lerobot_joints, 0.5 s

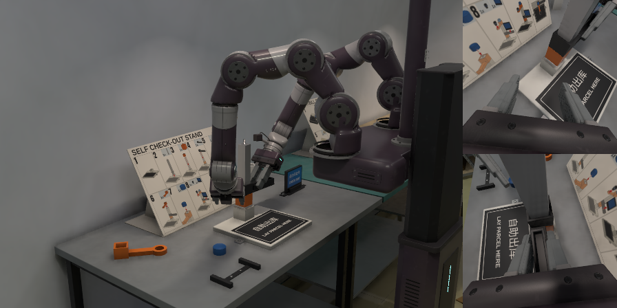R joints -13 28 74 50 -105 -46 -142, 426 56 122, -1 71 -71, 100 2 0, 25. L joints 36 33 54 90 87 49 3, 397 224 123, 43 -61 -66, -82 -58 0, 67. Torso joints 812. Base. Camera -547 1308 676, 63 -73 -27, -76 -65 -1
{"right_j1.pos": -13.3, "right_j2.pos": 28.3, "right_j3.pos": 74.2, "right_j4.pos": 50.4, "right_j5.pos": -104.9, "right_j6.pos": -45.6, "right_j7.pos": -141.9, "right_grip.pos": 27, "left_j1.pos": 35.5, "left_j2.pos": 33.0, "left_j3.pos": 54.3, "left_j4.pos": 89.9, "left_j5.pos": 87.4, "left_j6.pos": 48.5, "left_j7.pos": 3.4, "left_grip.pos": 71, "t1.pos": 811.6, "forward.pos": 0.0, "left.pos": 0.0, "turn_left.pos": 0.0}

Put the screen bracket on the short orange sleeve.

{"right_j1.pos": -13.4, "right_j2.pos": 28.7, "right_j3.pos": 73.8, "right_j4.pos": 50.4, "right_j5.pos": -105.4, "right_j6.pos": -45.4, "right_j7.pos": -141.2, "right_grip.pos": 51, "left_j1.pos": 35.5, "left_j2.pos": 33.0, "left_j3.pos": 54.2, "left_j4.pos": 90.0, "left_j5.pos": 87.3, "left_j6.pos": 48.5, "left_j7.pos": 3.4, "left_grip.pos": 71, "t1.pos": 811.2, "forward.pos": 0.0, "left.pos": 0.0, "turn_left.pos": 0.0}
